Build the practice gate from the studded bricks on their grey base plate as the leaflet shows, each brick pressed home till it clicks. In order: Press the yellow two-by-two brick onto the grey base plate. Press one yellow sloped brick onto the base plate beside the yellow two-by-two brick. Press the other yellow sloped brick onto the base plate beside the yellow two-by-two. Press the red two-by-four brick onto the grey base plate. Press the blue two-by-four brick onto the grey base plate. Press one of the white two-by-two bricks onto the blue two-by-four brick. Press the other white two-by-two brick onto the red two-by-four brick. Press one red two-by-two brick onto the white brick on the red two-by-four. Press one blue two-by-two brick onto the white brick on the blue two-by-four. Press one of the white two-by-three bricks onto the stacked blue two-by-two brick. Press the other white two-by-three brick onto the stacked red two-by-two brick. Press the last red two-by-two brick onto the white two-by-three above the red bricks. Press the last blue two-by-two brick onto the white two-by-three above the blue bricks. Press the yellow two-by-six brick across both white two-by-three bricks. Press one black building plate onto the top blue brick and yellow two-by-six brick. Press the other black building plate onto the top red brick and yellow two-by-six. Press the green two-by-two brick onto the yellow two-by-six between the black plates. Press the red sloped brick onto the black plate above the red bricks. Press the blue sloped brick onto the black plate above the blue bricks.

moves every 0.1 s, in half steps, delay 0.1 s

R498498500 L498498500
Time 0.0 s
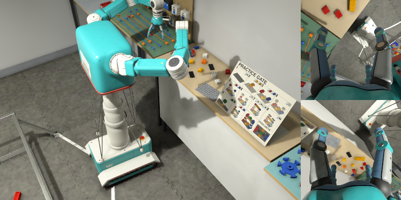C542 R531774638500600500456500590126t500427623i572500623m500572623r428500623e520737568 L497777723500600501545500410126t500573623i573500623m500427623r427500623e452737777

R498486500500494500500
R498470500500486500500
R498458500500482500500
R498456498500480500500e493474503
R498468498500484500500e492474501
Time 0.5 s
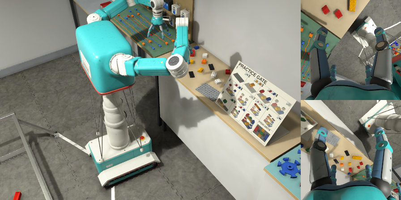C542 R531768638500600500446500584126t500427623i572500623m500572623r428500623e520736569 L497777723500600501545500410126t500573623i573500623m500427623r427500623e452737777

hold
R498496500
hold
hold
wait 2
R496494497
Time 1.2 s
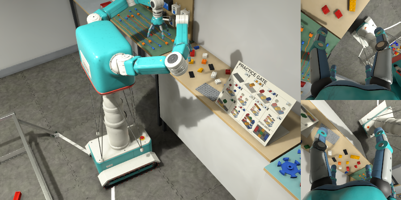C542 R531766638499600500442500582126t500427623i572500623m500572623r428500623e519732570 L497777723500600501545500410126t500573623i573500623m500427623r427500623e452737777

hold
R498496500
hold
hold
hold
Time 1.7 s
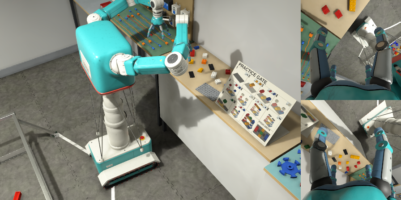C542 R531765638499600500442500582126t500427623i572500623m500572623r428500623e519732570 L497777723500600501545500410126t500573623i573500623m500427623r427500623e452737777

B500500496
B500500488
B499500479
R497496495 L497496495 B499499471
B499498464
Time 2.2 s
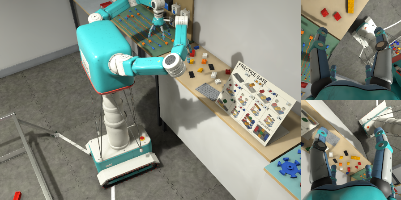C542 R529765634499600500446500584126t500427623i572500623m500572623r428500623e516732567 L499777720500600500541500409126t500573623i573500623m500427623r427500623e455737776

B499497458
L502498500 B499496451
B499495445
R498498498 B498493439
B498490435
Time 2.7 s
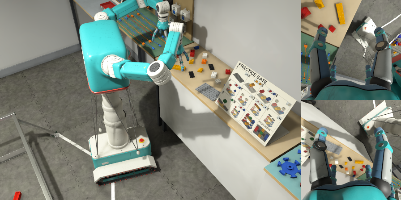C542 R521765615500600500461500592126t500427623i572500623m500572623r428500623e498732552 L507776705500600501524500403126t500573623i573500623m500427623r427500623e472737769

L500498498 B498488429
R500498498 B499486424
B500484419
B501481417
B501479419
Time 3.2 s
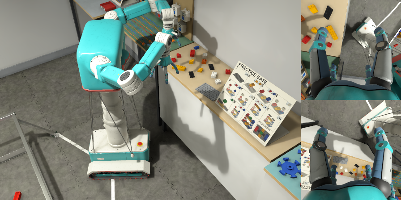C542 R502765590500600500488500599126t500427623i572500623m500572623r428500623e464732536 L514776680500600500497500400126t500573623i573500623m500427623r427500623e496737752

R500498500 B501476421
B501473423
B502470426
B501468430
B501465435
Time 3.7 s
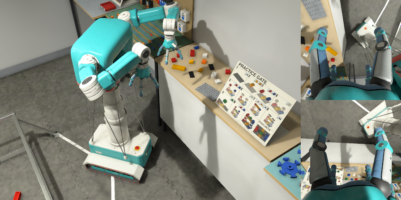C542 R475765567500600500521500598126t500427623i572500623m500572623r428500623e421732529 L514777649500600500465500406126t500573623i573500623m500427623r427500623e521737723

B500462435
L497498500 B500460437
B500457450
B500454454
B499452458
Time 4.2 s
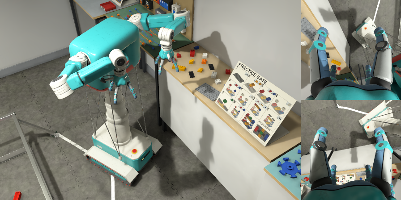C542 R448765556500600500546500589126t500427623i572500623m500572623r428500623e385732534 L509777624501600500441500419126t500573623i573500623m500427623r427500623e535737692

B499450469
R502498501 B498448471
B498446477
B497444487
L501498503 B497443490
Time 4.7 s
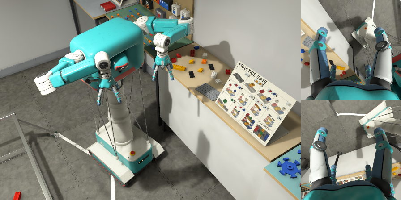C542 R433765551500600501559500580126t500427623i572500623m500572623r428500623e365732541 L503777609501600500429501430126t500573623i573500623m500427623r427500623e540737671

R500496504 B496443490
B497442498
B500442502
B508441507
B519441517
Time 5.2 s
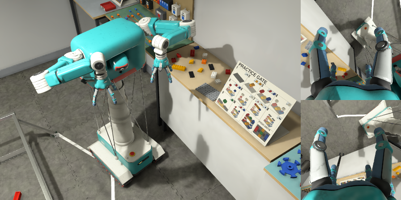C542 R428765550500600500564500577126t500427623i572500623m500572623r428500623e359732543 L501776604501600500425500433126t500573623i573500623m500427623r427500623e541737663

B528441520
B537442521
R500498500 B545443522
B551444522
B557445522
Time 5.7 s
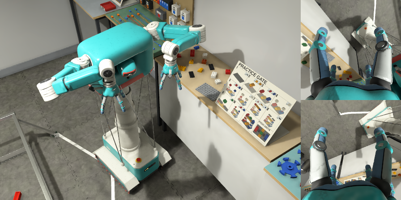C542 R442765533500600500564500577126t500427623i572500623m500572623r428500623e371732529 L516776587501600500425500434126t500573623i573500623m500427623r427500623e554737647

B561446522
B563448523
B564449523
B562450523
B559451523
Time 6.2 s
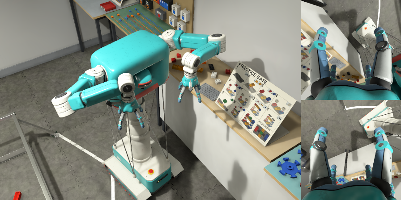C542 R466765506500600501564500577126t500427623i572500623m500572623r428500623e394732503 L539777560501600500425500434126t500573623i573500623m500427623r427500623e577737621

L498496505 B554452523
R498496504 B547453523
B540453523
B532454524
B521454524
